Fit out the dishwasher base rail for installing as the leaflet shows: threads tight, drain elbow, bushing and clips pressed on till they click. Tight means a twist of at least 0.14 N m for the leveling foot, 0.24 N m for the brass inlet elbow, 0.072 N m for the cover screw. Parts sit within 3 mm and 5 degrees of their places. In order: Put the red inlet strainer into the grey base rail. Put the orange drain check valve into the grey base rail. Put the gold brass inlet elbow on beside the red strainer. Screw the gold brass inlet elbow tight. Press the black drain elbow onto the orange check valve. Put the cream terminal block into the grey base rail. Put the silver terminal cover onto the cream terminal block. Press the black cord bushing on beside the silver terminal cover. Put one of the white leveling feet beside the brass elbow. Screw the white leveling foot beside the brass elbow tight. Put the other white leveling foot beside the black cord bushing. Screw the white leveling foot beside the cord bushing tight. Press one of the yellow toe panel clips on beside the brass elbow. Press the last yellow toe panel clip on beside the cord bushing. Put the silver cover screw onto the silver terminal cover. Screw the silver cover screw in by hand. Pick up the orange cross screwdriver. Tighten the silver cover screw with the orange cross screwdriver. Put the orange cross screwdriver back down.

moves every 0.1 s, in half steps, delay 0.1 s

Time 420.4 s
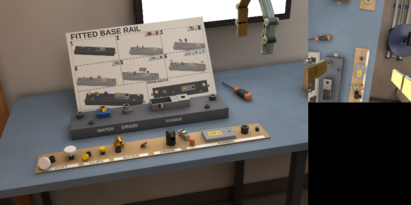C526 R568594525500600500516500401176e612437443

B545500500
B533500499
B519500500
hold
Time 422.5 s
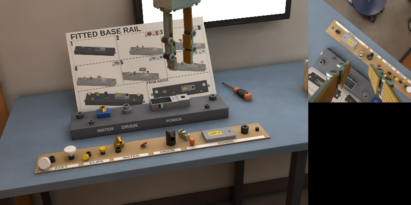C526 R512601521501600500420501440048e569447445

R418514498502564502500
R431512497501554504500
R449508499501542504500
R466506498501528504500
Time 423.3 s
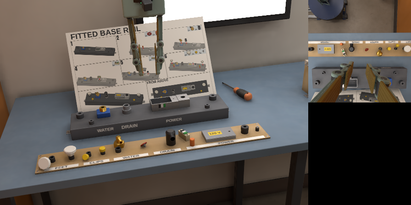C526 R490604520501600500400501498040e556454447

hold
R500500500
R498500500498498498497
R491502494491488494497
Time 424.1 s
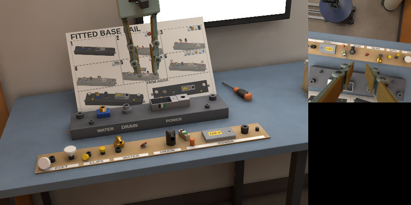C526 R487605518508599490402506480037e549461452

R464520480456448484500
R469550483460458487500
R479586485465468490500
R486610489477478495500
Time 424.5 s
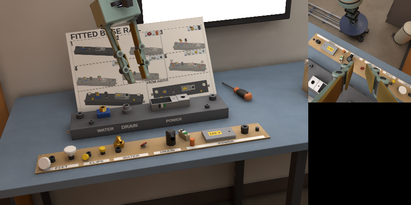C526 R479609514527591470417506445037e533483464

R492610492486488497500
R497606495494494501500
R498606500496498501500
R500598498
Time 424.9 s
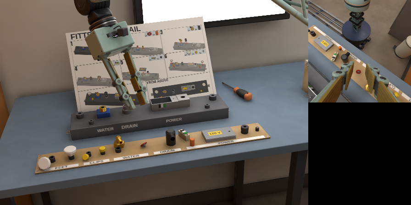C526 R477632513534586462424501435037e523503472

R498588500
R498566500502498502500
R500546500
R500522500
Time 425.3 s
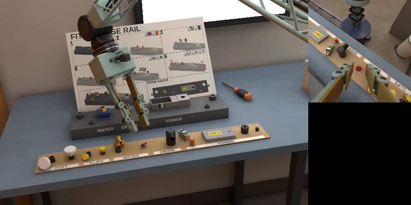C526 R477651513534585460424500435037e519514476

hold
hold
hold
hold
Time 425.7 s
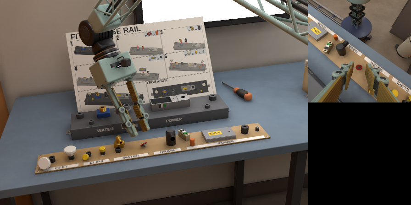C526 R477653512534586461425500434037e518515477

R505514495502502500500
R511528488
R514534485500502500500
R511532486
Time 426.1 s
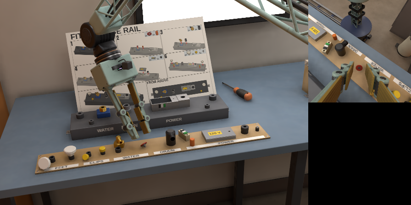C526 R478656511534586461424500435037e518515477

R511526488
R508520490
R505510495
hold
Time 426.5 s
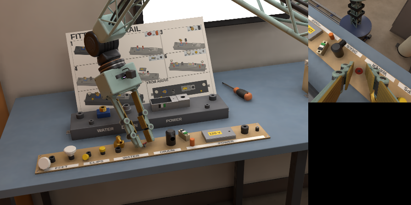C526 R481662509533586461424500435037e518516477

hold
R500500500502500500478
hold
hold
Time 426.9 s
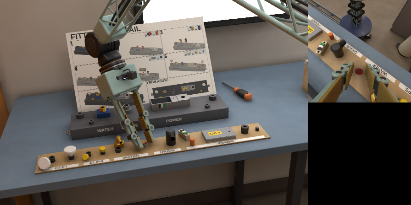C526 R481663509533586461424500435037e518515477

hold
hold
hold
hold
R500500500500500500504
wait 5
R498476500
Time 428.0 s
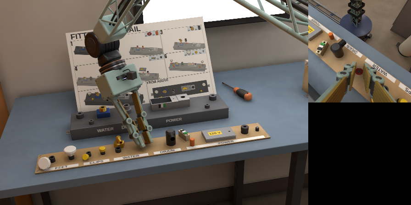C526 R481662508533586462424501435021e518515477

R497450503502502502500
R486422515509504504500
R473414529517506508500
R458428542524508510500
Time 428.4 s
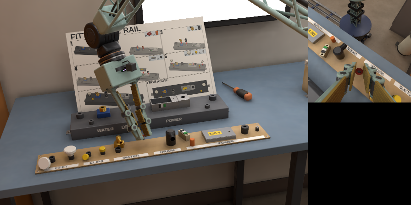C526 R480653510531588464423501437021e521508474

R449454554534512514500
R441476561537514519500
R441484563540514521500
R438490564542514524500
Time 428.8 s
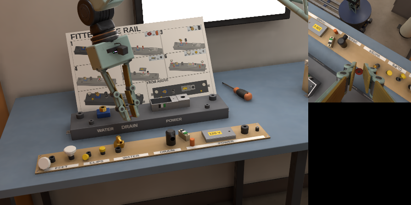C526 R469642520521596480417506444021e524497468

R438492564543514526500
R438490564541514526500
R439490560539514527500
R445492555535512526500
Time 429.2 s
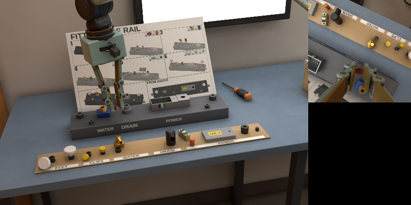C526 R457640534505600506411507455021e525490463

R455498547532510523500
R467506536523508517500
R479510522516506512500
R490508510508502508500
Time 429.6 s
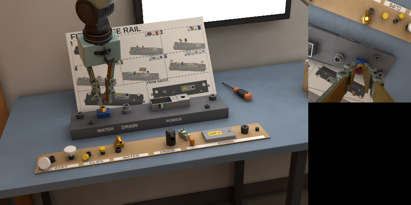C526 R447639544492596525407501464021e525487460

hold
R500500498
hold
hold
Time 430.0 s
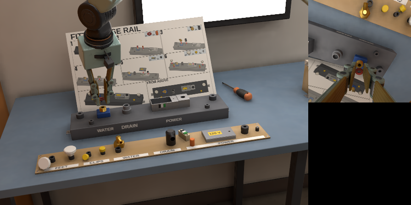C526 R446640545488595529407499464021e525486460

hold
R500512500500500498500
R500524500500502498500
R500528502
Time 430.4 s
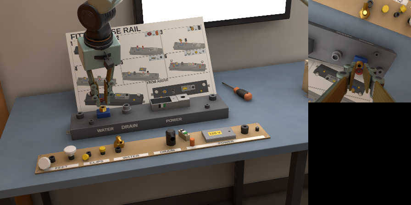C526 R446642545489595529407500464021e524487460

R502522500
R502516500
R500514500
R500508500
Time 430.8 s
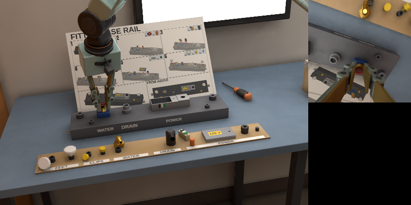C526 R446646545489595529406500465021e523490461

hold
hold
R500500500500500500510
hold
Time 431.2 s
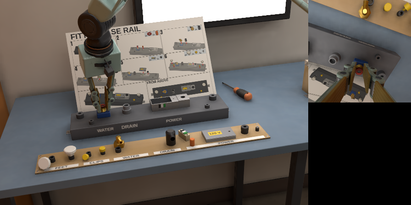C526 R446647545489595529406500465021e523490461

hold
hold
hold
hold
R502480498
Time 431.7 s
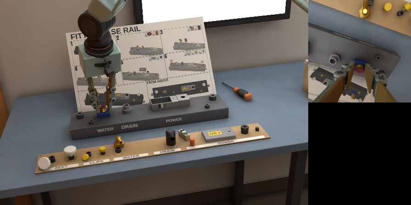C526 R446647545490595530406501465031e523490461

R512458494498500500500
R544452477494502499500
R577464460490506498500
R600480449488508497500
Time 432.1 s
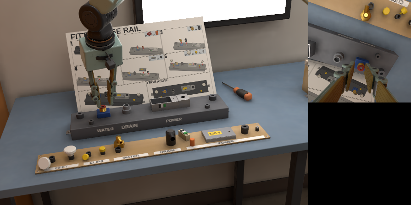C526 R449640543490595528406500466031e526484459

R607490444484508497500
R611500443483508494500
R614500439483508494500
R616500440483508494500
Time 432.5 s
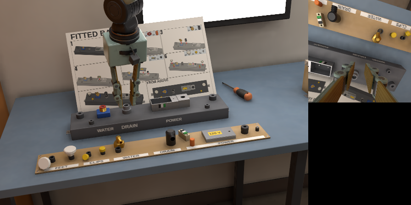C526 R471638532492597521404498471032e538472456

R616502442481510492500
R614502441481510492500
R614504439481508492500
R611512443481508492500
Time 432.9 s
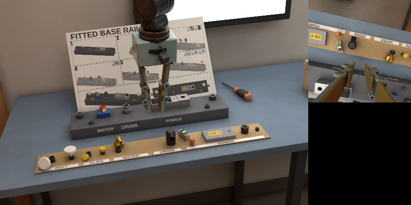C526 R495637519495599513403498477031e550462454

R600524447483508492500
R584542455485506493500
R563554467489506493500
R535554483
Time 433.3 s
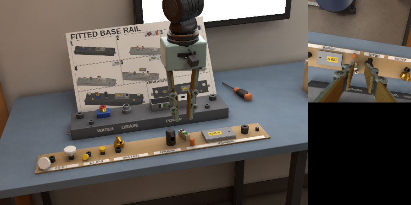C526 R516642508497600504402498482031e558458455

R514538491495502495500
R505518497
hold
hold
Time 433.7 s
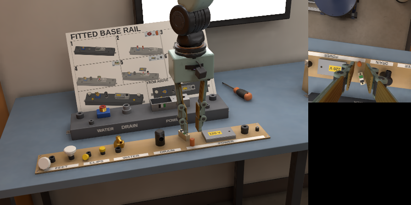C526 R520650506500600500401500484031e556463460

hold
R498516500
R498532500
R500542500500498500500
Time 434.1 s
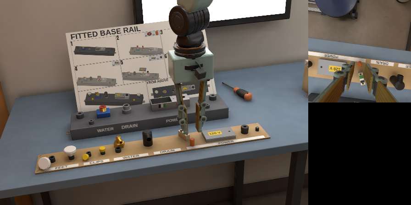C526 R520651506500600500401500484032e555463461

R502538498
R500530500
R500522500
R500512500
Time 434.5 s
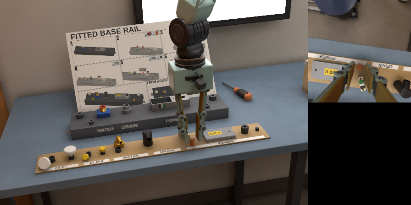C526 R520659506500600500401500483031e552469465

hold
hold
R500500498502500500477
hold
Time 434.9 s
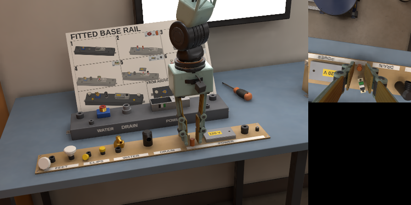C526 R520661506500600500401500483031e551470466

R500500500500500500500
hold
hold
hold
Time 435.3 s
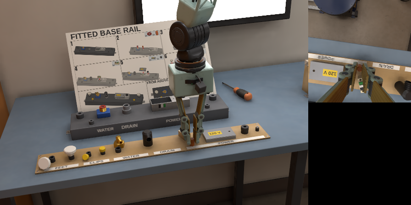C526 R520661506500600500401500483014e551470466

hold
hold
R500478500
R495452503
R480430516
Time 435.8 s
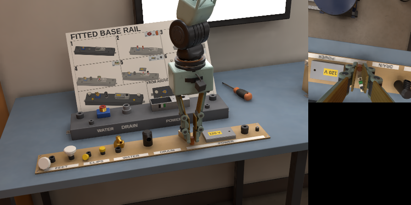C526 R520658506500600500401500483014e552469465

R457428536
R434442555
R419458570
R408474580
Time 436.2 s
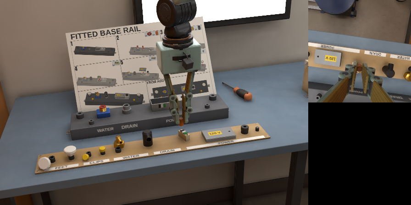C526 R510644514501600500401501483014e554464460

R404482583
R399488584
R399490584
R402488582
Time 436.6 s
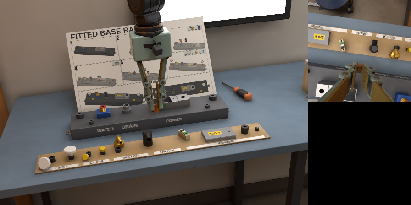C526 R490640531502600498401502483014e546474465

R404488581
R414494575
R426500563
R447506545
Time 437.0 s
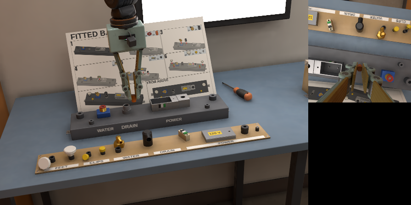C526 R471637547502600498401502483014e536488473

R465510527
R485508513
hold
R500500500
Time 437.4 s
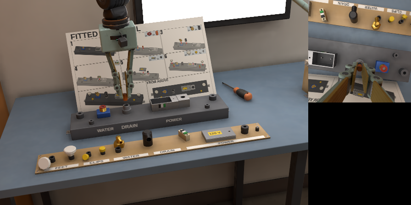C526 R465639552501600500401501483014e532496476

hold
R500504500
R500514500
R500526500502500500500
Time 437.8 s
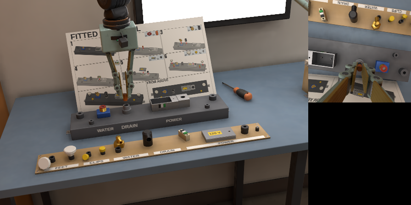C526 R465639552500600500401500483014e533495476

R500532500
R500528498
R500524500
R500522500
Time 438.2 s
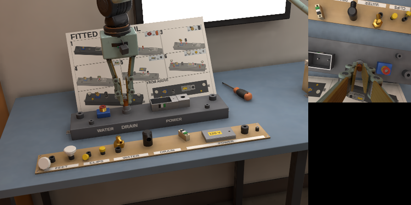C526 R465645552500600501401500483014e532497476

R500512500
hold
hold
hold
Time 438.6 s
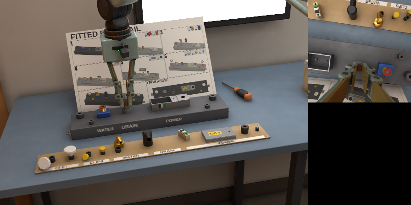C526 R465647552500600501401500483014e531499477

hold
R500502500500500500511
hold
hold
hold
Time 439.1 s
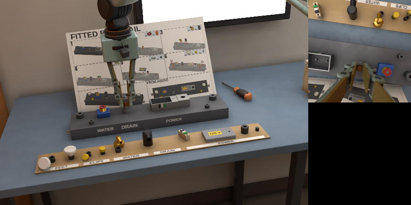C526 R465647552500600501401500483025e531499477

hold
hold
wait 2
R498480498
R498460489500498500505
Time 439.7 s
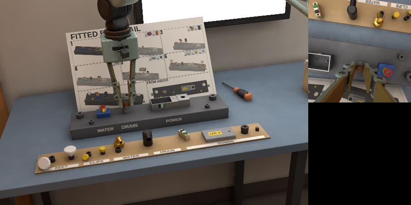C526 R465648552500600501401500483025e531499477

R496452456500494500500
R491464422500488500500
R486478397498484500500
R486488388498482498500
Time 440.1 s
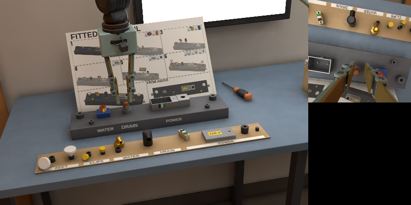C526 R464640544499600502402499479030e532490470

R486504388497482497500
R488516391497482497500
R491534414496486499500
R494548437496490499500
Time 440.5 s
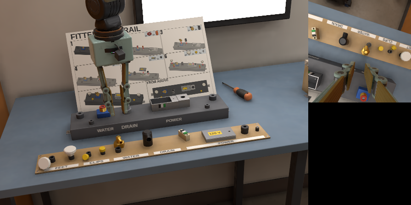C526 R461640520499600502406500466030e529480457

R495548466
R499536485496498499500
R500518498
hold
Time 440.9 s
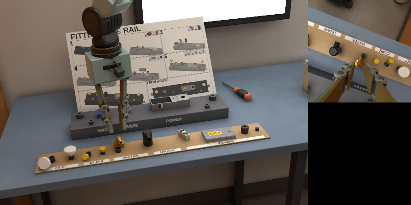C526 R460649511500600501408501462030e525482455

hold
R500500500
R500504500
R500516500
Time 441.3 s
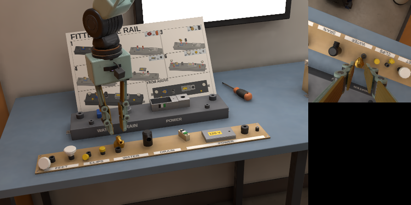C526 R460649511500600500408500462030e525483456

R502530500
R502538500
R502538500500502500500
R500532500
